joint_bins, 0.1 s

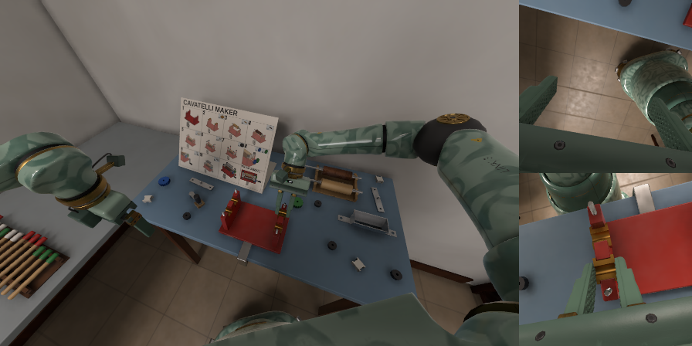R joints 90 36 -109 90 -87 87 -131, 401 -140 101, -48 27 -83, 50 86 -1, 24. L joints 122 57 -126 126 -111 83 10, 392 260 193, 1 -1 -100, -50 -87 1, 110. Torso joints 332. Base. Camera 146 -15 586, 66 -13 -74, -19 -98 0

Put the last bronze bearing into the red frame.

127 128 128 128 127 126 129 1 128 128 128 128 128 128 128 255 128 128 128 128
